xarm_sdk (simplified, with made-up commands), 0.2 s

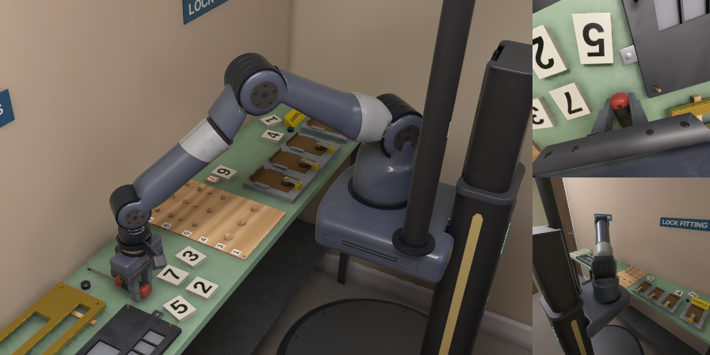R 428 457 8, -1 0 -100, 6 100 -1, 27. Base. Camera -260 1253 1008, 37 -74 -57, -89 -46 2
arm.set_servo_cartesian([428.1, 456.5, 7.7, -179.7, -0.6, 176.6])
arm.set_gripper_position(207)
base.move(0.0, 0.0, 0.0)

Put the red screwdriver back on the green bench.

arm.set_servo_cartesian([427.7, 455.3, 7.8, -179.7, -0.8, 176.6])
arm.set_gripper_position(193)
base.move(0.0, 0.1, 0.0)
